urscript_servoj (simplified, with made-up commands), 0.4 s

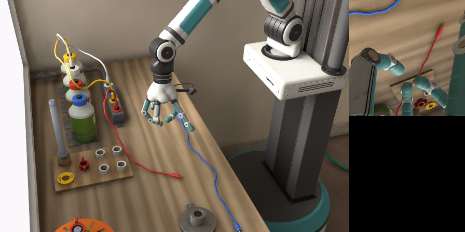R joints -17 30 99 15 44 -12, 606 218 126, 8 22 -97, 94 31 15, 24, tips 0 -20 132, 111 -36 131, 12 16 132, -11 16 132, -113 -37 129. Torso joints 640. Base. Camera 909 1335 998, -24 -77 -59, -95 30 0
servoj([-0.3009, 0.5188, 1.7256, 0.2658, 0.7703, -0.2142])
rq_move(216)
set_thumb([0.000, -0.020, 0.132])
set_index([0.111, -0.036, 0.131])
set_middle([0.012, 0.016, 0.132])
set_ring([-0.011, 0.016, 0.132])
set_little([-0.113, -0.037, 0.129])
set_torso([0.640])
set_base([0.000, 0.000, 0.0000])

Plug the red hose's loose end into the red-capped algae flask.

servoj([-0.4062, 0.6283, 1.5753, 0.1548, 0.8559, -0.3198])
set_thumb([0.000, -0.021, 0.133])
set_index([0.114, -0.037, 0.128])
set_middle([0.011, 0.017, 0.132])
